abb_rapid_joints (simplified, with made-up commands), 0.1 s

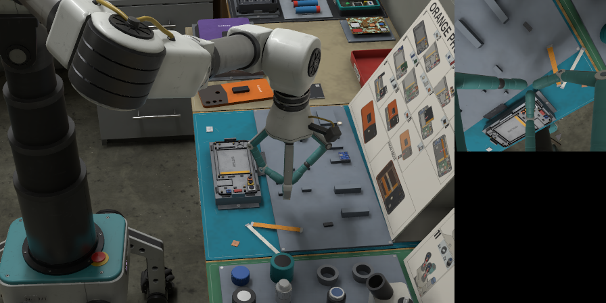R joints 84 60 -110 115 74 -68 -145, 495 -294 38, 0 0 -100, -92 -40 0, 10, tips 0 -12 167, 10 5 167, -10 6 167. Torso joints 389. Base. Camera 343 -1325 958, 3 78 -62, 100 -5 0
MoveAbsJ [83.7,60.1,-110.1,115.4,74.2,-68.0,-144.6], v10, fine, tool0;
g_MoveTo 10.3;
Set_thumb [0.0,-12.1,167.2];
Set_index [9.9,5.4,166.9];
Set_middle [-9.8,5.5,166.9];
Set_torso [389.2];
Set_base [0.0,0.0,0.0];

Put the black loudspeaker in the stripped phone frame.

MoveAbsJ [83.5,55.4,-109.0,100.1,80.6,-66.0,-145.1], v800, fine, tool0;
g_MoveTo 13.3;
Set_thumb [0.0,-13.1,167.8];
Set_index [11.4,6.2,167.9];
Set_middle [-11.3,6.4,167.8];
Set_torso [390.1];
